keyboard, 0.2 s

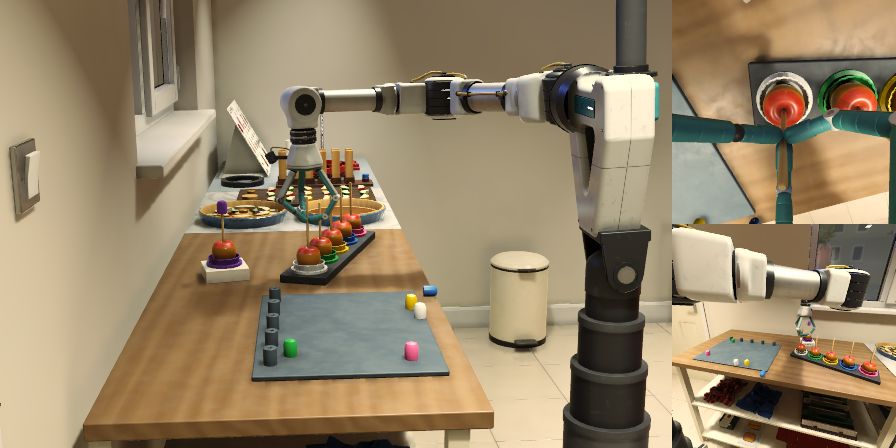R -71 466 2006, 3 100 -1, 74 -1 67, 2, tips 0 -8 167, 6 3 167, -7 4 167. Base. Camera 1379, 0 22 98, 100 1 0

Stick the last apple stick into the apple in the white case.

> f11 x2 index 0 1 0 middle 1 1 -1
